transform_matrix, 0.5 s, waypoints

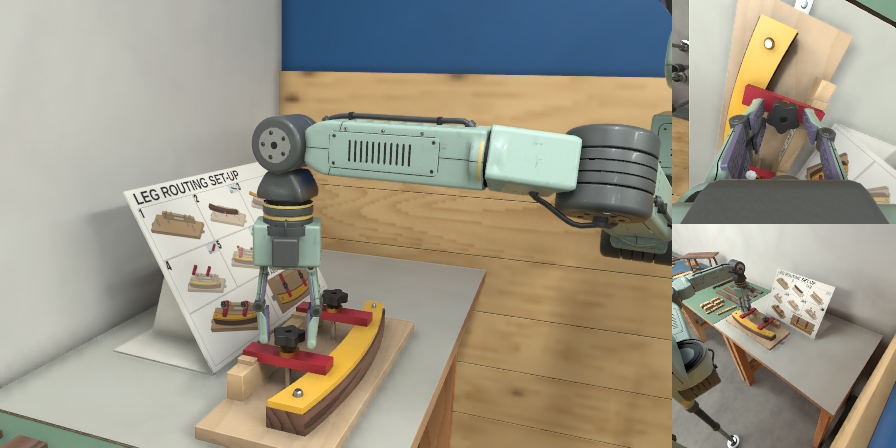R 591 429 104, 0 0 -100, 85 53 0, 49. Base. Camera 151 1019 424, 52 -82 -23, -84 -54 2
matrix: -0.529 0.848 -0.002 0.591 0.848 0.529 -0.004 0.429 -0.003 -0.004 -1.000 0.104; gripper: 0.049
base: 0.000 0.000 0.000

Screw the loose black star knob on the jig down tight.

matrix: -0.658 0.753 -0.001 0.590 0.753 0.658 -0.006 0.430 -0.004 -0.005 -1.000 0.104; gripper: 0.035
